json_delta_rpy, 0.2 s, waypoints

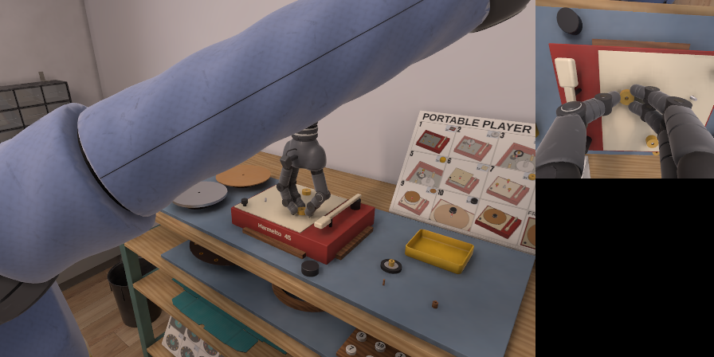R 699 -186 87, -1 1 -100, 2 100 1, 14, tips 0 -19 176, 15 18 178, -15 17 177. Base. Camera 29 -657 506, 69 61 -39, 65 -76 -3

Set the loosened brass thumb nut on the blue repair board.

{"arm": {"position": {"x": 1.0, "y": 0.5, "z": -0.1}, "rotation": {"roll": -0.1, "pitch": -0.2, "yaw": 24.5}, "grip": 0.00, "thumb": {"thumb_x": 0.0, "thumb_y": 8.1, "thumb_z": -2.9}, "index": {"index_x": 0.0, "index_y": -5.4, "index_z": -1.8}, "middle": {"middle_x": 0.0, "middle_y": -4.2, "middle_z": -1.3}}}
